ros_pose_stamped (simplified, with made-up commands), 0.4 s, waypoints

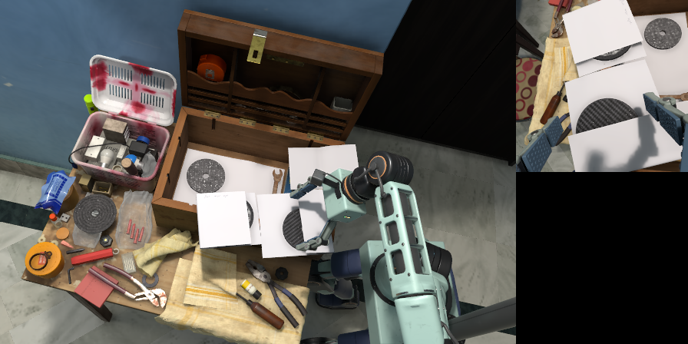R 321 -93 221, 45 4 -89, 5 -100 -2, 117. Camera 538 290 1240, -11 -44 -89, -99 2 11
pose: {position: {x: 0.3206, y: -0.0929, z: 0.2211}, orientation: {x: -0.972, y: -0.025, z: -0.234, w: 0.014}}
gripper: {position: 0.1171}

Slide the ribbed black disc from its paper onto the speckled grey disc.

pose: {position: {x: 0.3166, y: -0.0912, z: 0.1767}, orientation: {x: -0.972, y: -0.034, z: -0.233, w: 0.013}}
